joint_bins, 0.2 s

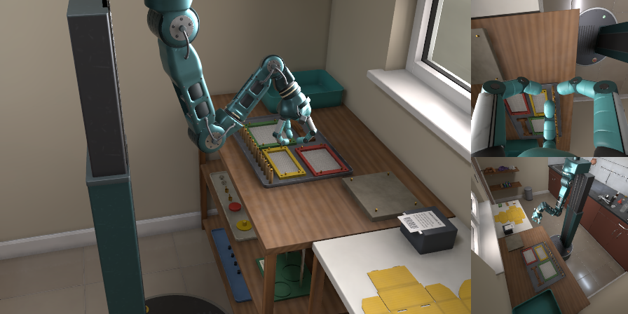R joints -15 8 128 -29 -105 -149, 418 37 254, 0 0 -100, -85 53 0, 29, tips 0 -22 137, 20 11 137, -20 11 137. Torso joints 778. Base. Camera -49 -1304 1056, 18 83 -52, 98 -21 0

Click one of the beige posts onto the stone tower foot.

128 128 128 128 128 128 50 128 128 128 128 128 128 128 128 128 128 132 128 136
